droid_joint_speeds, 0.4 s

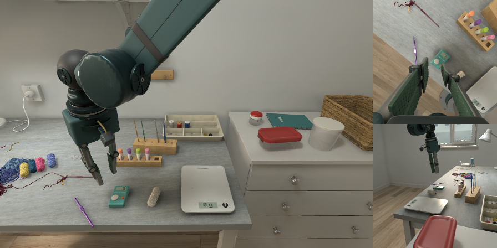R joints 69 42 134 -4 85 26, 330 -863 147, -4 -10 -99, -100 9 3, 36. Torso joints 193. Camera 500 -370 560, -64 -60 -48, -69 72 1

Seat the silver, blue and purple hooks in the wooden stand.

[-0.13, 0.21, 0.10, 0.10, 0.14, 0.01, 0.75, 0.000]
